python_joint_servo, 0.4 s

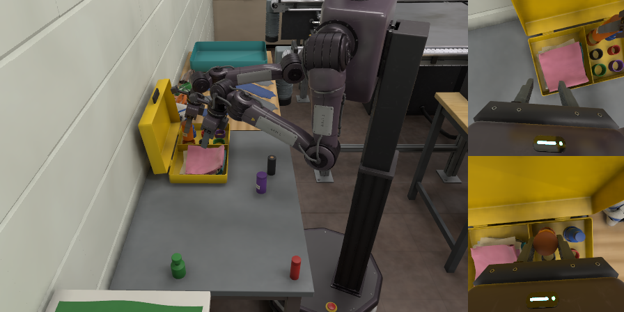R joints 39 -13 -26 48 -13 -69 18, 637 59 99, 28 12 -95, 40 -92 0, 43. L joints -9 0 1 123 -11 -96 16, 449 220 182, 31 3 -95, 10 -99 1, 51. Torso joints 851. Base. Camera -113 1167 905, 35 -73 -59, -90 -43 -2
right.servo_j([0.674, -0.235, -0.445, 0.830, -0.220, -1.208, 0.312])
right.gripper.move(0.043)
left.servo_j([-0.150, 0.000, 0.011, 2.148, -0.199, -1.679, 0.284])
left.gripper.move(0.051)
torso.move(0.851)
base.move(0.000, 0.000, 0.000)

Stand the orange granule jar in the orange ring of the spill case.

right.servo_j([0.678, -0.235, -0.449, 0.809, -0.214, -1.188, 0.309])
right.gripper.move(0.034)
left.servo_j([-0.150, 0.000, 0.011, 2.147, -0.199, -1.680, 0.285])
